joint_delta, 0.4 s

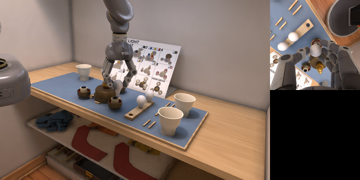R joints 12 24 18 121 -24 42 -156, 513 26 144, 1 -1 -100, -94 34 -1, 36, tips 0 -29 175, 30 24 177, 0 31 178, -30 23 177. Torso joints 791. Base. Camera 77 -646 440, 57 73 -38, 80 -60 6

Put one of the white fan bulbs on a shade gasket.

R493508516500491499475485t500506498i500500499m500490498r500500500 B500500500
